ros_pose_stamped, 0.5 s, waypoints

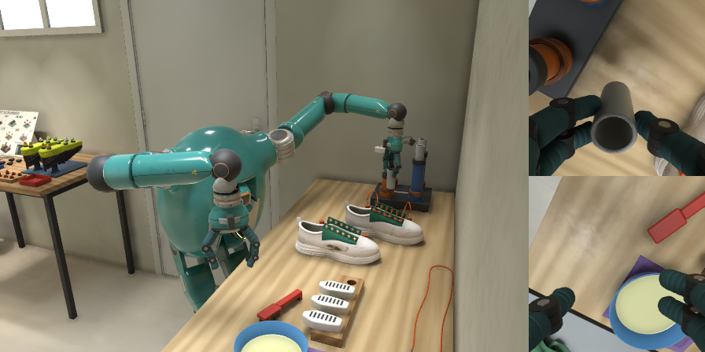R 541 -237 205, 0 1 -100, 39 92 1, 64, tips 0 -41 146, 12 40 147, -12 40 147. L 286 618 176, 0 0 -100, 88 -47 0, 24, tips 0 20 145, 12 -19 146, -12 -21 146. Base. Camera 1313 -644 710, -79 52 -32, 56 83 -3
right_pose: {position: {x: 0.5407, y: -0.2373, z: 0.2050}, orientation: {x: -0.197, y: -0.980, z: -0.005, w: 0.001}}
right_gripper: {position: 0.0641}
right_thumb: {thumb_x: 0.0000, thumb_y: -0.0412, thumb_z: 0.1457}
right_index: {index_x: 0.0115, index_y: 0.0401, index_z: 0.1470}
right_middle: {middle_x: -0.0115, middle_y: 0.0399, middle_z: 0.1468}
left_pose: {position: {x: 0.2864, y: 0.6184, z: 0.1758}, orientation: {x: -0.856, y: -0.516, z: 0.002, w: 0.001}}
left_gripper: {position: 0.0236}
left_thumb: {thumb_x: 0.0000, thumb_y: 0.0205, thumb_z: 0.1449}
left_index: {index_x: 0.0115, index_y: -0.0194, index_z: 0.1462}
left_middle: {middle_x: -0.0115, middle_y: -0.0210, middle_z: 0.1463}
base: {forward: 0.0000, left: 0.0000, turn_left: 0.000}

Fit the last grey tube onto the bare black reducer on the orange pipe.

right_pose: {position: {x: 0.5406, y: -0.2374, z: 0.2050}, orientation: {x: -0.197, y: -0.980, z: -0.005, w: 0.001}}
right_gripper: {position: 0.0647}
right_thumb: {thumb_x: 0.0000, thumb_y: -0.0415, thumb_z: 0.1457}
right_index: {index_x: 0.0115, index_y: 0.0405, index_z: 0.1470}
right_middle: {middle_x: -0.0115, middle_y: 0.0402, middle_z: 0.1468}
left_pose: {position: {x: 0.2229, y: 0.6737, z: 0.2298}, orientation: {x: -0.856, y: -0.516, z: 0.003, w: 0.002}}
left_gripper: {position: 0.0086}
left_thumb: {thumb_x: 0.0000, thumb_y: 0.0099, thumb_z: 0.1414}
left_index: {index_x: 0.0115, index_y: -0.0115, index_z: 0.1440}
left_middle: {middle_x: -0.0115, middle_y: -0.0120, middle_z: 0.1438}
base: {forward: -0.0001, left: 0.0001, turn_left: 0.000}
